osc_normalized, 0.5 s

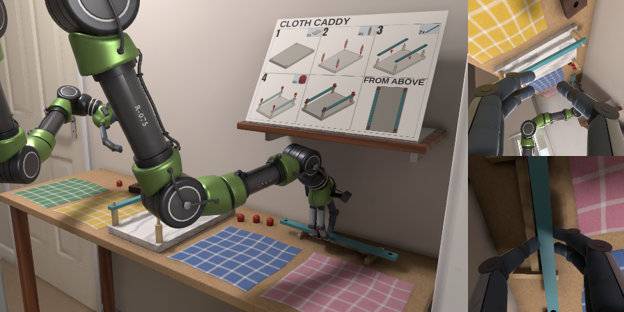R 622 -417 42, 10 -15 -98, -99 10 -12, 14, tips 0 -16 144, 12 16 146, -12 16 146. L 514 253 216, 8 -66 -74, 83 -36 42, 29, tips 0 24 145, 12 -23 147, -12 -23 147. Base. Camera -332 -792 501, 79 56 -24, 58 -81 1

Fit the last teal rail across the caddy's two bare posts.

[-0.581, 0.074, 0.116, 0.000, 0.000, 0.000, 1.00, 0.000, 0.000, 0.000, 0.000, 0.000, 0.000, 0.000, 0.000, 0.000, 0.000, 0.000, 0.000, 0.000, 0.000, 0.000, 0.52, 0.000, 0.000, 0.000, 0.000, 0.000, 0.000, 0.000, 0.000, 0.000, 0.000, 0.000, 0.000]
